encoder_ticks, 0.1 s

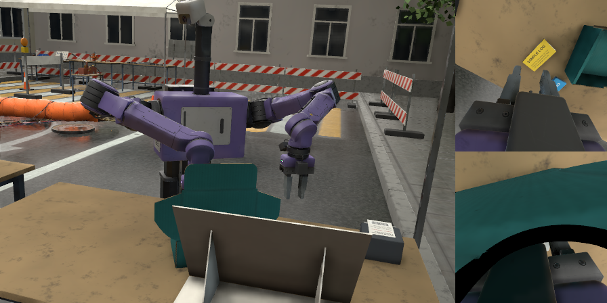R joints 116 35 56 102 -48 -82 90, 496 -142 903, -1 0 -100, -17 -99 0, 52. L joints 120 36 58 96 -40 -90 67, 525 162 959, 0 0 -100, -17 -99 0, 36. Torso joints 715. Base. Camera 1536 -476 1388, -90 36 -25, 36 93 6
3365,2445,2687,3208,1497,1120,3073,52,3409,2455,2709,3135,1589,1023,2811,36,715,0,0,2048

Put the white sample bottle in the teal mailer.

3350,2447,2685,3199,1484,1130,3052,46,3410,2455,2709,3135,1590,1023,2811,36,715,0,0,2048
